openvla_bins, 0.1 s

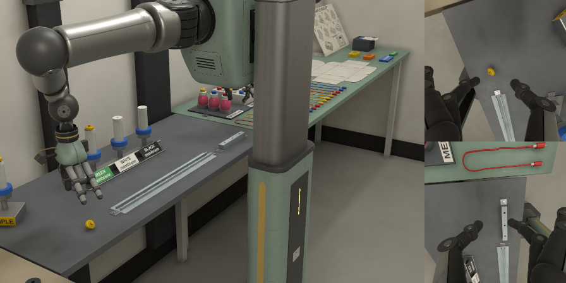R 98 -173 2158, 3 93 36, 84 18 -52, 45, tips 0 -32 145, 23 102 129, 0 31 147, -23 102 129. L -375 131 1497, 3 94 35, -64 -25 73, 55, tips 0 37 145, 23 -102 129, 0 -36 146, -23 -103 129. Base. Camera 806, -1 -93 -38

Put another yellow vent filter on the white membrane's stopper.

128 128 128 128 128 128 90 128 128 128 128 128 128 128 128 128 128 128 128 130 132 130 129 141 134 94 128 127 128 128 128 128 128 128 128 128 128 128 128 128 128
